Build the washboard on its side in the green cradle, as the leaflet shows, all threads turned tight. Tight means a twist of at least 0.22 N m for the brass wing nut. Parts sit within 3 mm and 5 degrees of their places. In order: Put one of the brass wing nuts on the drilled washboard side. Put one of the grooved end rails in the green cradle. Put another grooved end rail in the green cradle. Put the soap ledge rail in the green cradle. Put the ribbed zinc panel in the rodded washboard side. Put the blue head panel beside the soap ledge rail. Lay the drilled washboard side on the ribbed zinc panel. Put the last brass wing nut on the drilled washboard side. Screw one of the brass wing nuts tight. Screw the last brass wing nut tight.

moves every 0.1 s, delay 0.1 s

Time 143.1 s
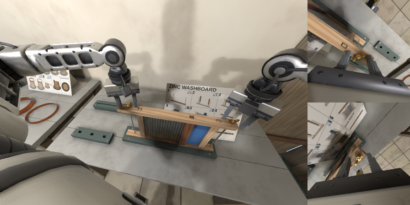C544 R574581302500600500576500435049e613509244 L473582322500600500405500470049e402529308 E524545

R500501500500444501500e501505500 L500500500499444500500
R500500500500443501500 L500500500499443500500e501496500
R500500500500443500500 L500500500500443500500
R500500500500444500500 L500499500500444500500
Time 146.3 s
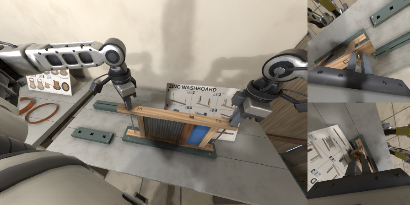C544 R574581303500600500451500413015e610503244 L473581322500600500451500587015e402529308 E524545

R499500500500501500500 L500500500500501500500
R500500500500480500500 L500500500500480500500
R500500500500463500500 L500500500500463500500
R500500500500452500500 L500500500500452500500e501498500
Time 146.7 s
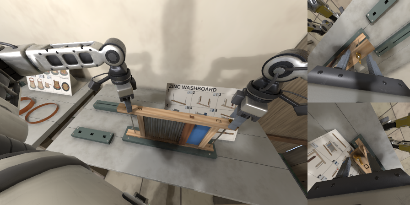C544 R574581303500600500448500415049e610503244 L473581322500600500454500589049e402529308 E524545

R500500500500446500500 L500501500500446500500
R500500500500444500500 L501500500500444500500
R500500500500444500500 L500500500500444500500
R500500500500443500500e502505500 L500500500500444500500e500497499
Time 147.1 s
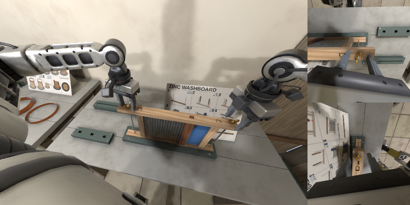C544 R574582303500600500521500402049e612507244 L473582322500600500406500533049e402529308 E524545

R500500500500443500500 L500500500500443500500
R500499500500443500500 L500500500500443500500
R500500500500444500500 L500500499500443500500
R500500500500444500500 L500500500500443500500
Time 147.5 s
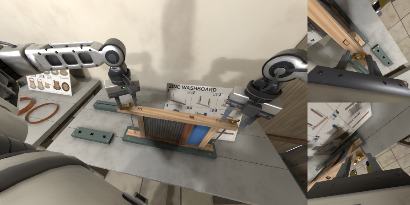C544 R574581303500600500592500460049e613511244 L473582322500600500418500443049e402529308 E524545

R500500500500443500500e501504500 L500500500500444500500e500497500
R500500500500443500500 L500500500499444500500
R500500500500444501500 L500500500499444500500
R500500500500449501500 L500500500500448500500
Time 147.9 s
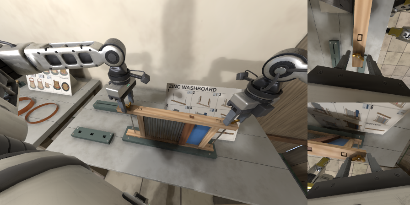C544 R574581303500600500591500541049e614513244 L473581322500600500487500401049e402528308 E524545

R500500500500456500460 L500500500500455500460
R500500500500471500460 L500500500500472500460
R500500500500487500465 L500500500500488500462
L500500500500496500500
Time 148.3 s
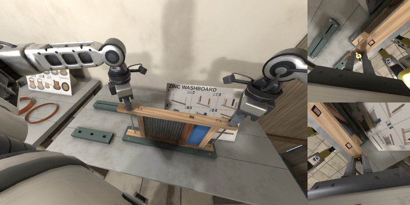C544 R574581303500600500558500581015e615515244 L473581322500600500538500408015e402528308 E524545

hold
hold
hold
hold
R500500500500513500500e498495501 L500500500500514500500e500497500
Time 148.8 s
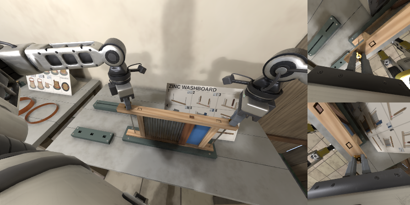C544 R574581303500600500556500583015e615515244 L473581322500600500542500409015e402528308 E524545

R500500500500528500500 L500500500500528500500
R500500500500540500500 L500500500500540500500
R500500500500548500500 L500500500500549500500
R500500500500552500500 L500500500500553500500
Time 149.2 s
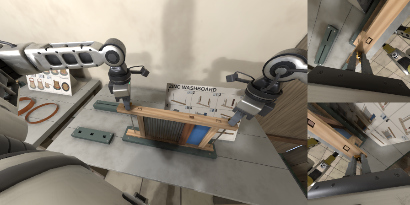C544 R574581303500600500586500550015e614513244 L473581322500600500498500400015e402528308 E524545

R500500500499554500500e497492501 L500500500500553500500e500498500
R500500500499554499500 L500500500500553500500
R500500500500553499500 L500500500500554500500
R500500500500553500500 L500500499500554500500
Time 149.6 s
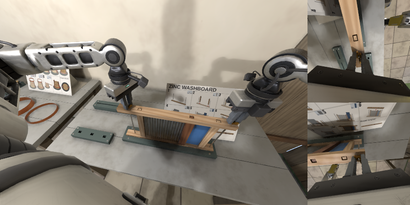C544 R574581303500600500599500484015e613511244 L473582322500600500435500424015e402528308 E524545

R500500500500553500500 L500500499500553500500
R500500500500554500500e496491501 L500500499500553500500e500499500
R500500500500554500500 L500500500500554500500
R500500500500553500500 L500500500500554500500
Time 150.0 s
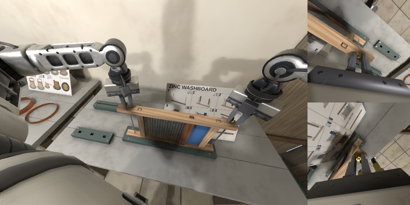C544 R574581303500600500558500419015e613509244 L473582322500600500400500493015e402529308 E524545

R500500500499553499500 L500500500500553500500
R500500500499553499500 L500500500500553500500
R500500500500552500500e495490501 L500500499500552500500e499498498
R500500500500545500500 L500500499500545500500
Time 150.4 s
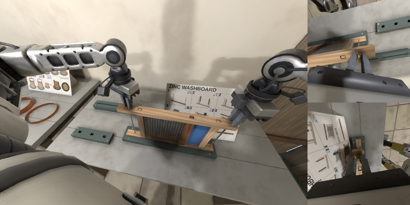C544 R574581303500600500484500401015e611506244 L473582322500600500425500566015e403529308 E524545

R500500500500534500534 L500500499500535500534
R500500500500518500500 L500500500500518500500
R500500500500501500500 L500500500500501500500
R500500500500480500500 L500500500500480500500
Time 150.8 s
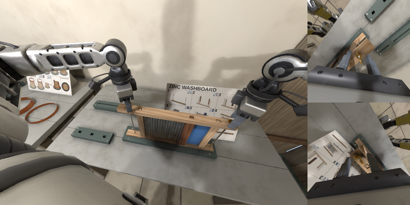C544 R574581303500600500438500421049e610503244 L473582322500600500466500594049e403529308 E524545

R500500500500463500500 L500500501500463500500
R500500500500452500500 L500500501500452500500
R500500500500446500500 L499500500500446500500e500496499
R501500500500444500500 L499500500500444500500
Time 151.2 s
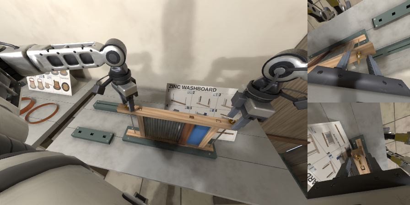C544 R574581303500600500481500402049e611505244 L473582322500600500427500569049e403529308 E524545

R500500500500443500500e502506500 L500500500500443499500
R500500500500443500500 L500500500500443500500
R500500500500443500500 L500500499500444500500
R500500500500444500500 L501500500500444500500
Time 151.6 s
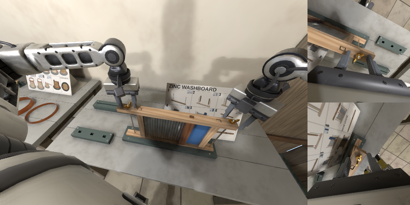C544 R574581303500600500568500427049e613509244 L473581322500600500402500482049e402528308 E524545

R500500500500444500500e502505500 L500500500500443500500
R500501500500443500500 L500500500499443500500
R500500500500443500500 L500500500500443500500e500497500
R500500500500444500500 L500500500500444500500
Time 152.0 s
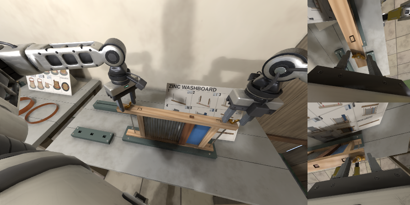C544 R574581303500600500600500491049e614511244 L473581322500600500439500421049e402529308 E524545

R500500500500444501500 L500500500500445500500
R500500500500448501500e501504500 L500500500500448500500
R500500500500455500460 L500500500500455500460
R500500500500471500460 L500500500500472500460
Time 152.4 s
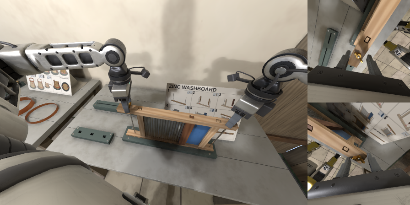C544 R574581303500600500576500566049e614514244 L473581322500600500515500401049e402528308 E524545

R500500500500487500468 L500500500499488500465
L500500500499496500500
L500500499500499500500
hold
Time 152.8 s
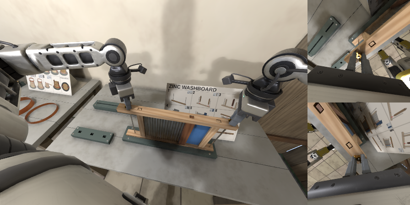C544 R574581303500600500555500583015e615515244 L473581322500600500541500409015e403528308 E524545

hold
hold
R500500500500513500500 L500500500500513500500
R500500500500528500500 L500500500500528500500e498497499
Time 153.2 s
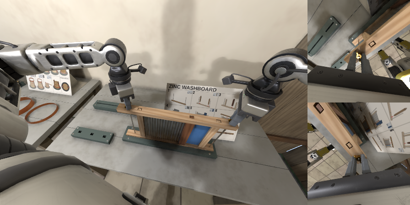C544 R574581303500600500557500582015e615514244 L473581322500600500539500408015e403528308 E524545

R500500500500541500500 L500500500500541500500
R500500500500549500500 L500500500500548500500
R500500500500552500500e497493501 L500500500500552500500
R500500500500553500500 L500500500500553500500
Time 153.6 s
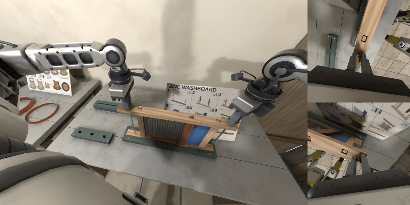C544 R574581303500600500594500533015e614514244 L473582322500600500478500402015e403528308 E524545

R500500500500554500500 L500500499500554500500
R500500500500554500500 L500501499500554500500e498498499
R500500500499553500500 L500501500500553500500
R500500500499553500500e496491501 L500501500500553500500
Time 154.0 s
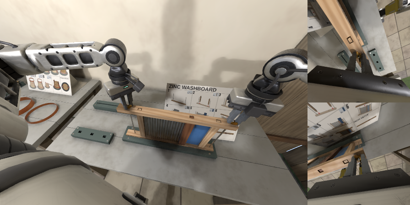C544 R574581303499600500585501448015e613511244 L473582322500600500410500455015e403528308 E524545

R500500500500554499500 L499501500500553500500
R500501500500554499500 L499501499500553500500
R500501500500553500500 L499501500500554500500
R500501500499553500500 L500501500500554500500e498498499
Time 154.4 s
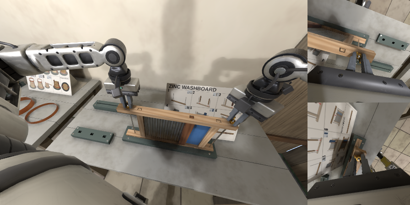C544 R574581303500600500532501405015e612508244 L473581322500600500403500522015e402529308 E524545

R500501500499554500500 L500501500500553500500
R500501500500553500500e495491501 L500501500500552500500
R500501500500545500500 L499501500500545500500
R500501500500534500534 L499501500500534500534
